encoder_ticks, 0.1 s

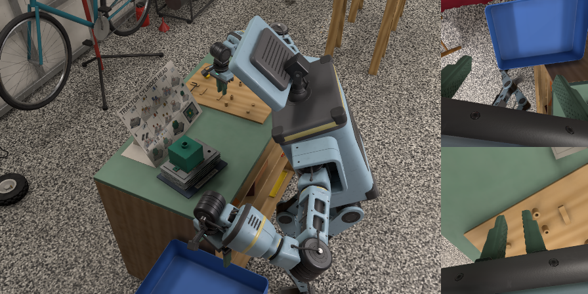R joints 125 80 -93 121 95 -95 -5, 394 -395 162, 0 0 -100, 73 -69 0, 22. L joints 96 87 -46 107 97 -115 65, 374 511 258, 0 0 -100, 70 -72 0, 110. Torso joints 425. Base. Camera 277 1221 1399, 6 -71 -70, -100 -5 -4
3466,2960,990,3428,3129,971,1987,22,3142,3034,1524,3260,3148,744,2790,110,425,0,0,2048

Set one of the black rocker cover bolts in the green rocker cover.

3442,3051,995,3415,3106,977,1826,22,3142,3034,1524,3261,3147,743,2790,110,425,0,0,2048
